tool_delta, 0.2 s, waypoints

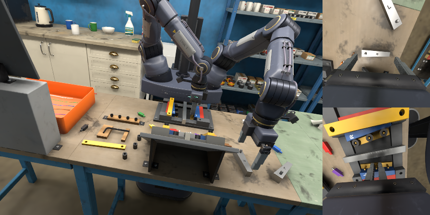R 195 452 718, 0 100 0, 24 0 97, 11. L 334 417 443, 0 100 0, -2 0 -100, 110. Base. Camera 487, 5 52 85, 100 -10 0

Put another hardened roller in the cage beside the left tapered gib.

R500500483500500500500 L500500500
